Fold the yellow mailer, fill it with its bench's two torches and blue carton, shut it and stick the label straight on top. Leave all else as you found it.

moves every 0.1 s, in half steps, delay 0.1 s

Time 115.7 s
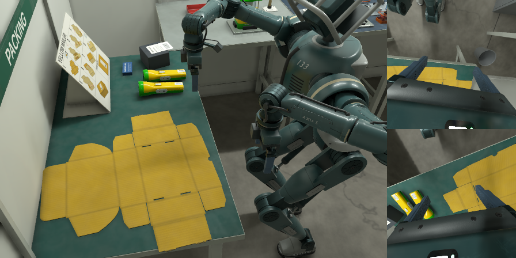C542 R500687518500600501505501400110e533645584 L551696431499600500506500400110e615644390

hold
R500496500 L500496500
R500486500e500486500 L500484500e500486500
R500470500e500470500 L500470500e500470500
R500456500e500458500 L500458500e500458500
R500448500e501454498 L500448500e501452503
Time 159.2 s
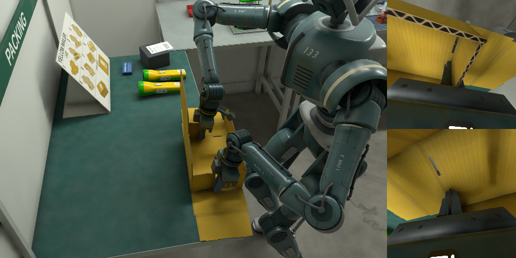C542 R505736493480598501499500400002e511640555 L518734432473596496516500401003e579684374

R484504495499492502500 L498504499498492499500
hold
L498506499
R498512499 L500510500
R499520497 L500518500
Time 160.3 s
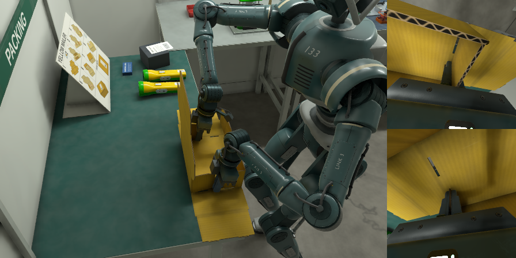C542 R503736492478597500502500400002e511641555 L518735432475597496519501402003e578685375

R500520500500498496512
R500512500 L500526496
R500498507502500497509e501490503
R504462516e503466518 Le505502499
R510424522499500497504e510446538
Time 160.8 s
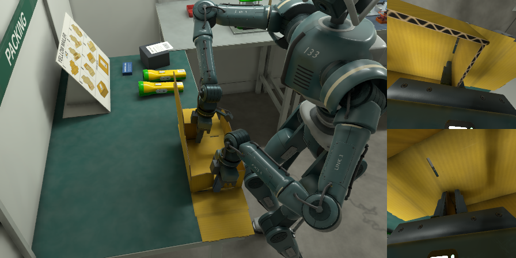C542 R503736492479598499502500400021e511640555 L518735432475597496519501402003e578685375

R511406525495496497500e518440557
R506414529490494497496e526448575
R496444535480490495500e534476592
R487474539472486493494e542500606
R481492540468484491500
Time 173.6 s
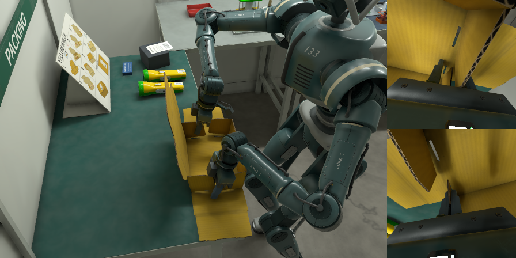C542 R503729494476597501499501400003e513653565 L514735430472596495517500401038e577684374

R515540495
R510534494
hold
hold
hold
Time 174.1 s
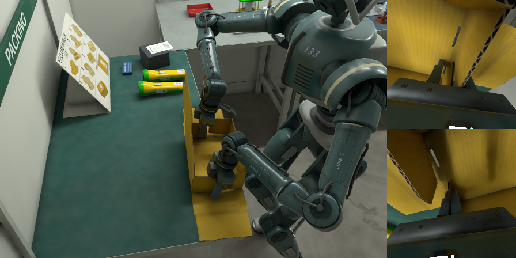C542 R505732494476597500499500400002e514655565 L514735430472596495517500401038e578684374

L507516500499504497500
L507510500499508497500
L507504500498510499500
L504500500500510500488
L502500504
L500502504499502502483
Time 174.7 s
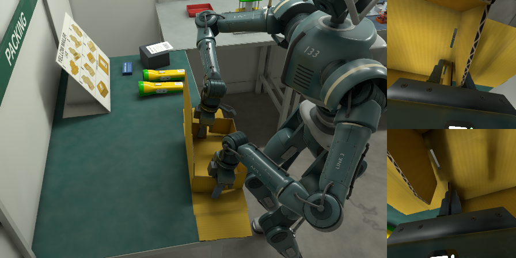C542 R505732494477597500499500400002e514655565 L515735430473596497511500401033e578683374

L499502506
L499504506500500500491
L500504504
L500508504
L500512504
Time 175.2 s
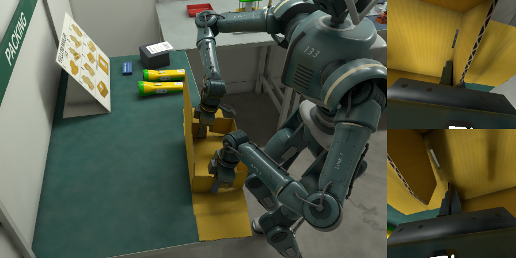C542 R505732494477597500499500400002e514655565 L515734431473596497510499401006e577683374

L501518503500500500494
L503524502
L504528500
L504530500
hold
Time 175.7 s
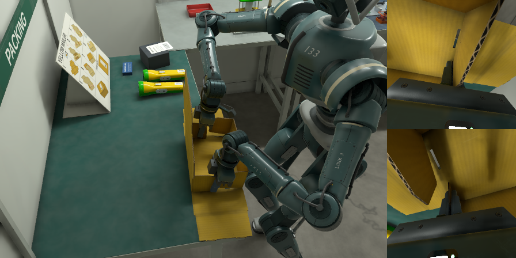C542 R505732494477597500499500400002e514655565 L515734432472596497510500400003e577683374

hold
L504530500500500500507
L504532500
L504532500500498500507
L504532500500498500507
hold
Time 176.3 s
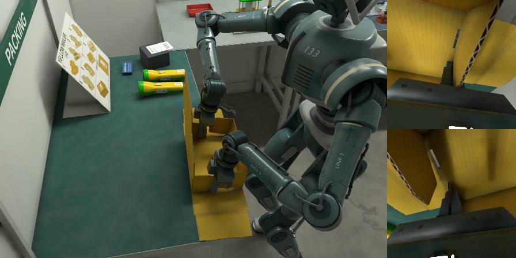C542 R505732494477597500499500400002e514655565 L515735432473596498509500400003e577684374

L507528500
L507528500499498502500
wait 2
L507526500499498506500
L509526501499498509500
L509526501499498513500
L509524501498498515500
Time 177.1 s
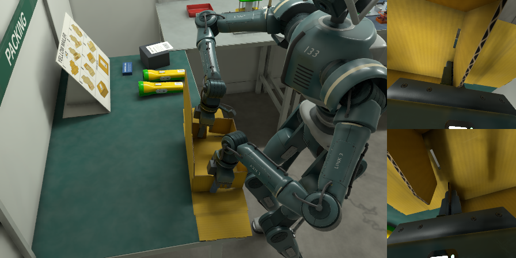C542 R505732494477597500499500400002e514655565 L515735432473596498509500400003e577684375

hold
R499520497 L507526500498500511500
hold
hold
R499516497e501500505 L507520500499500509490
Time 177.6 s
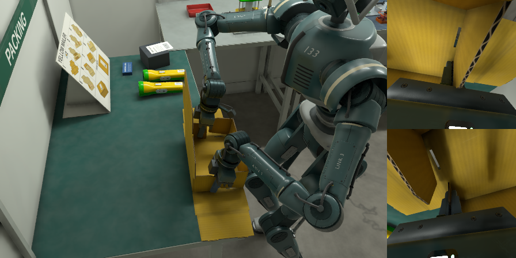C542 R505732493477597500499500400002e514655565 L515735432470595497510500400003e578684374

R499512497 L505514499499498509500
R499506497 L503508499
R498504499 L498504499498498511500
R493504496496496495500 L498504499498496511500
R487504495496494495500 L497506498498494511500
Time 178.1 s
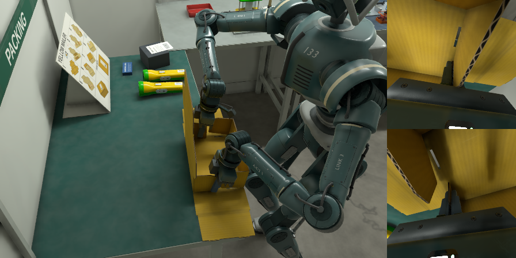C542 R505732493477597499500499400002e514654565 L515734432469595496511500401003e578684374

R485506494494494494500 L497506498499494509500
R482506494494494494500 L494506499498494508500
R482506494496494495500 L494506499498494508500
R482506494 L494506499498494508500
R489506496495498497500
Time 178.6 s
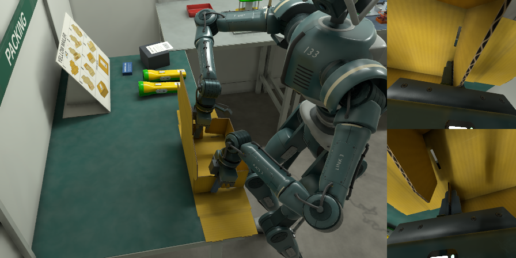C542 R502732492478598499506500400002e513654564 L515734431469595495516500401003e578685374

R492506498495498497500
R494508499 L494512499
R496512500 L494518499
R496514500 L493522500
R497514498 L493526500
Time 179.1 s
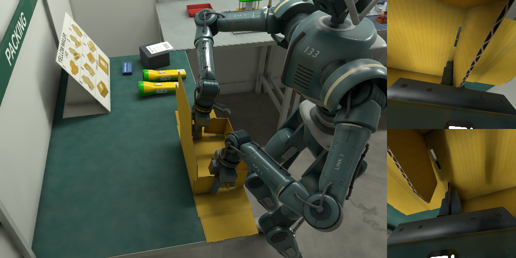C542 R501732492479598498507500400002e513654564 L515735431469595494518500402003e578685375

hold
hold
R496510500495500497510 L494526499
R496506500495500497512
R497498498
R500486500497500498509
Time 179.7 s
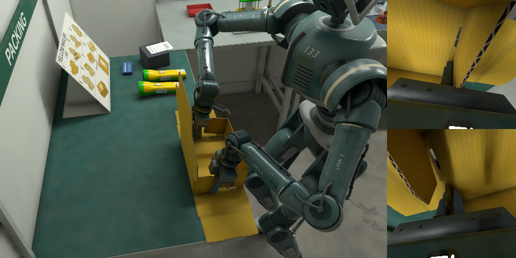C542 R501733492479598497507499400014e513654564 L515735431469595494518500402003e578685375

R507452508
R513420521498498499500
R508420535489494496500e520454565
R500442544479488492494
R492468546471486490500
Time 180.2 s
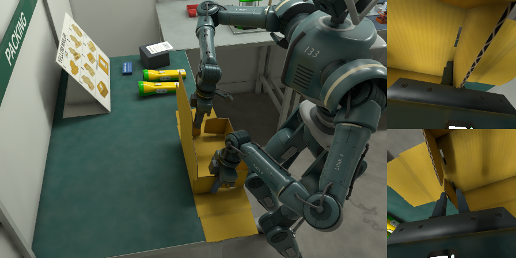C542 R503719496480598492509494401023e516647573 L515735431469595494517500402003e578685375

R487486541469484489494
R483498537468484488500
R482504531467486490497
R482510522466488492500
R482516511466490492500
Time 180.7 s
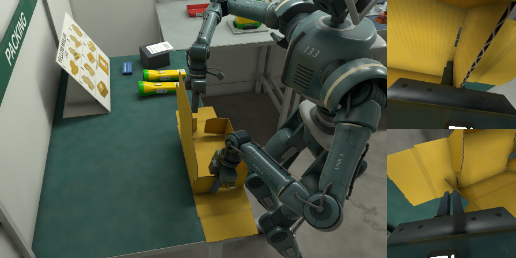C542 R500714507492593463520465408007e530648596 L515735431469595494517500401003e578685375

R481524501464492491500
R480528495463492492500
R480530491463494492500
R479530488463496492492
R479530488463494492500
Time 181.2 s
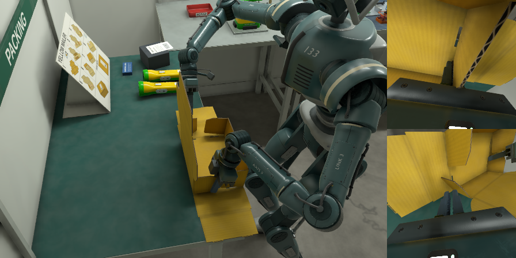C542 R496720508503576435522436427007e536656602 L515735431469595494517500401003e578685375

R486526487466494494500
R512516475483498506500e505520499
R538506462500502516500
R545498447507502523500
R534498439509502524500
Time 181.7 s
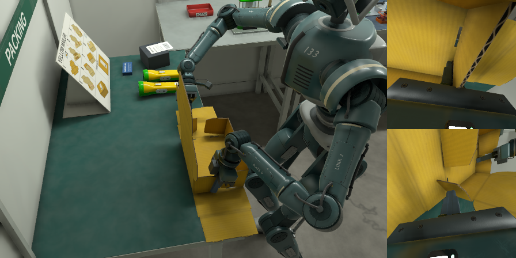C542 R497725502504561421525423442000e538664601 L515735431469595494517500401003e578685375

R514500436507504523500
R499500442507504520500e451468460
R489500443506502517500e451474453
R471500442506502513500e455492446
R461502447505504507500e465506449
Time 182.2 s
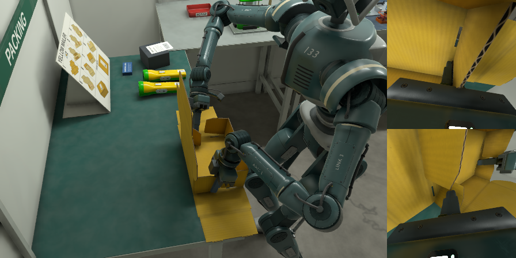C542 R501725487489565425539433436000e528657593 L515735431469595494517500401003e578685375

R472502468
hold
hold
hold
R496502500
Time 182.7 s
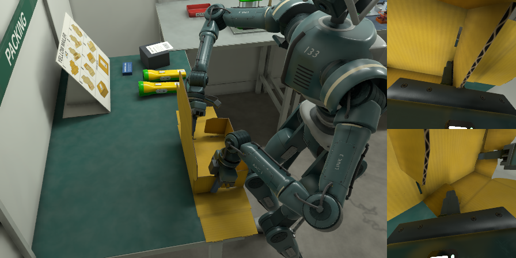C542 R497724480485566426540436434000e524658586 L515735431469595494517500401003e578685375

R504502509499500497500
R522502541497498494500
R535504567495496488500
R523504567493498484500
R504504556493498480500
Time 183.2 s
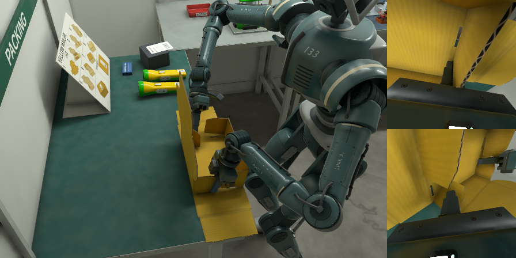C542 R501725488489565425538433436000e528656593 L515735431469595494517500401003e578685375

R496502551492496479500
R511498557486492476500
R532494565480490475500
R541490568476490474500
R544488567474490473500
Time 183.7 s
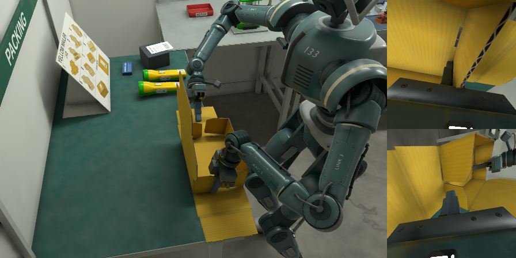C542 R506724506507556417524418447000e541662604 L515735431469595494517500401003e578685375

R543488565473494475500
R545492561472500477500
R539500548474510485500
R531508530477522491500e551504523
R521512512483526497500e554516518
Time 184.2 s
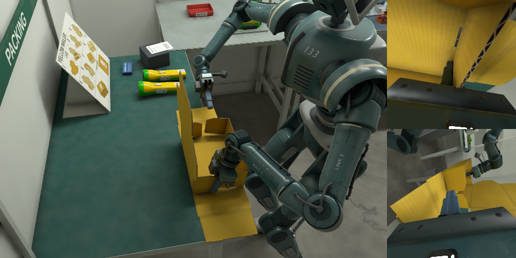C542 R517722520516534407508406467000e555662613 L515735431469595495517500401003e578685375

R514514504488522500500e553524512 L495526497498498508500
R511512502493518500500e552530507
R510512503493518500500e555534504
R510514506490522501500e563536502
R513514505490524501500e570536499
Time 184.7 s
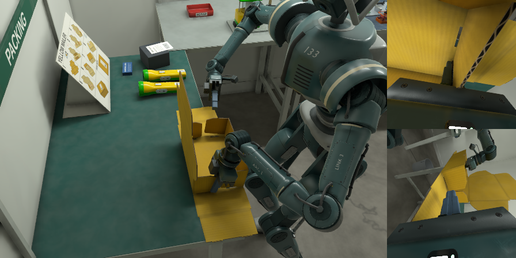C542 R522724523497523403503403477000e569668616 L515735431469595495517500402003e578685375

R513514505490528501500e577538494
R515516506487532502500e590542488
R517518510486534501500e602548476
R519520511486534501500e608550466
R519522511486536504500e609550452
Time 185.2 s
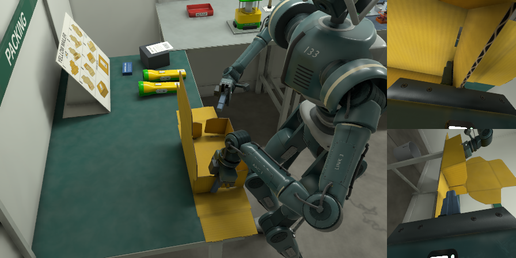C542 R526728525471512405500401487000e591679613 L515735431469595495517500402003e578685375

R516530512486536504500e609552436
R513546510487532502500e595558421
R503574502490522501500e561572408
R485578486496512500500e526576408
R460546461498504499500e495566425
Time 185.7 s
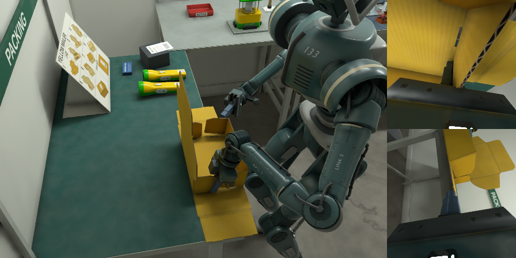C542 R530739527445501417500400499000e616694596 L515735431469595494517500402003e578685375

R449502452e486544448
R462468466e496518475
R481446482e506496501
R496430484501498498500e509480524
R499428481500494500510e497476537
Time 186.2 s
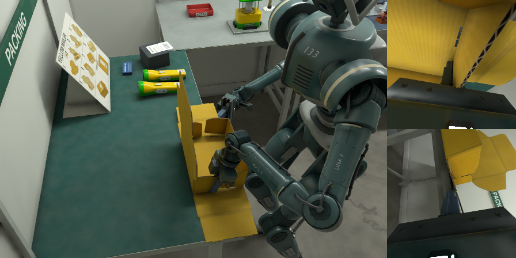C542 R522737518443500418500400500000e616703584 L515735431469595494517500402003e578685375

R498444480500484500500e473480542
R495464485498476499520e455488541 L496528495
R491474492497478501500e453492533
R491480492500480500518e457494526
R492480491500482500500e460494521
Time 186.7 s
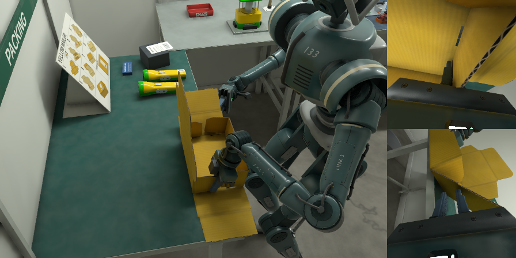C542 R521726515455500411500400500022e609699594 L514734432467594496518502402003e579685374

R489480487500482500519e458496520
R487482483500482500500e454498515
R483482478500482500518e450500510
R483482474498484499500e448502506
R482482471500484500518e448504502
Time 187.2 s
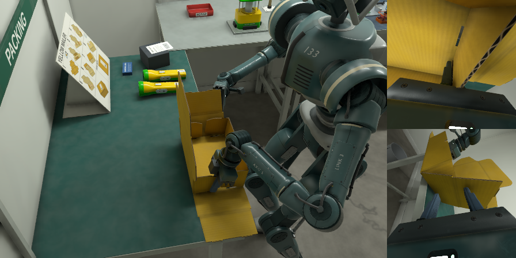C542 R519720512471500404500400500058e597698599 L514734432467594495518501402003e578685375

R481484468501482498500
R482486464501484498518
R484488460500488500500
R486490464500490500500
R490496481
